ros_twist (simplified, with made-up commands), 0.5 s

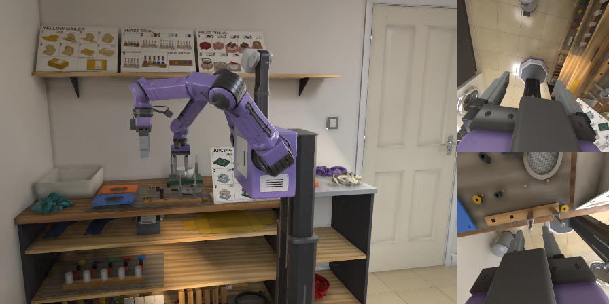R 354 -373 1033, 0 0 -100, -100 1 0, 40. L 497 98 1208, 0 0 -100, 0 -100 0, 94. Base. Camera 426 1320 1417, -18 -97 -17, -98 18 0

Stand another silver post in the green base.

right_twist: {linear: {x: 0.000, y: 0.000, z: 0.000}, angular: {x: 0.00, y: 0.00, z: 0.00}}
right_gripper: {position: 0.040}
left_twist: {linear: {x: 0.000, y: 0.000, z: 0.000}, angular: {x: 0.00, y: 0.00, z: 0.00}}
left_gripper: {position: 0.094}
cmd_vel: {linear: {x: -0.156, y: 0.000}, angular: {z: 0.003}}
